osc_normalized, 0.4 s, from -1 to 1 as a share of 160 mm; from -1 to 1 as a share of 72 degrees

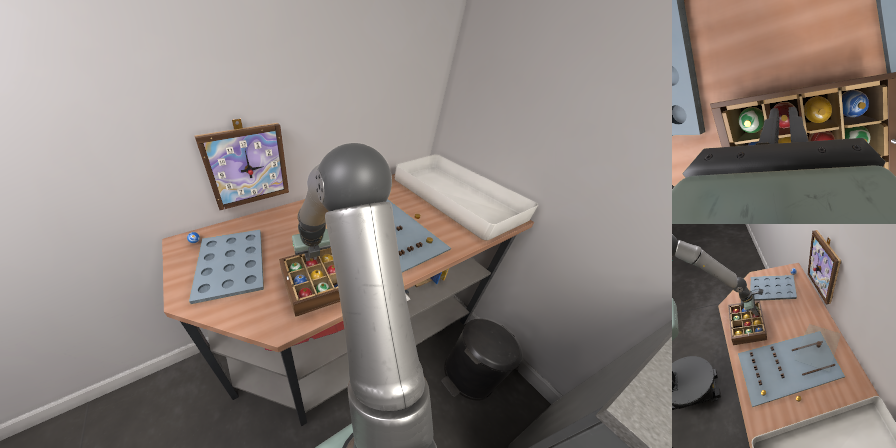R 596 -111 72, 30 -6 -95, -19 -98 0, 14. Camera 9 109 704, 69 -37 -62, -47 -88 0

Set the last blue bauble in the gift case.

[0.001, -0.001, 0.019, 0.000, 0.000, 0.000, 0.65]
